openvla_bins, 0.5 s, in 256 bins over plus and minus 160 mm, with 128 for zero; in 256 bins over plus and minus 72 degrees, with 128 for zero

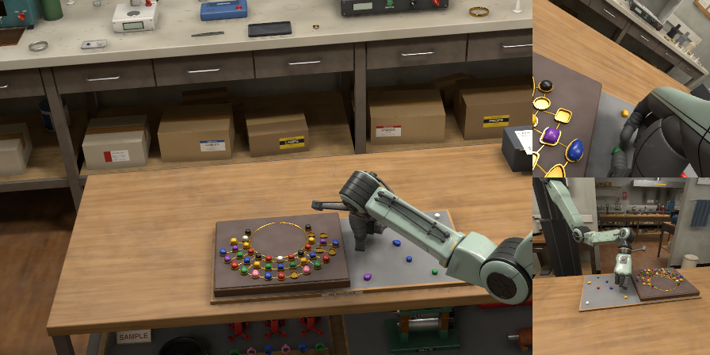R 228 149 1891, 7 83 56, 30 -55 78, 7, tips 22 37 129, 24 75 130, 8 52 90, -14 48 80. Camera 1216, -7 -83 -56

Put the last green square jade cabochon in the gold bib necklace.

129 130 130 128 128 128 16 128 128 128 128 128 128 128 128 128 128 128 128
